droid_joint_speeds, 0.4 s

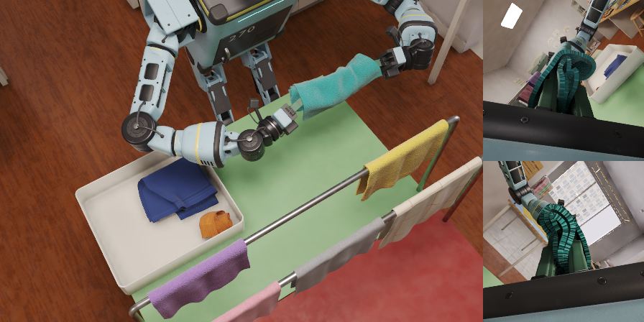R joints 89 47 -72 104 -8 47 22, 455 -47 1137, -17 97 14, 42 -6 91, 12. L joints 66 48 -39 102 -27 62 39, 454 125 1132, -17 -98 14, -40 -6 -91, 15. Torso joints 443. Base. Camera 1149 -612 2372, -44 22 -87, 51 86 -4

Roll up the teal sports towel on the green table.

[0.06, -0.01, 0.04, -0.03, -0.32, 0.08, -0.35, 0.92, 0.06, -0.04, 0.05, -0.04, -0.25, 0.16, -0.44, 0.91, 0.000, 0.000, 0.000, 0.000]
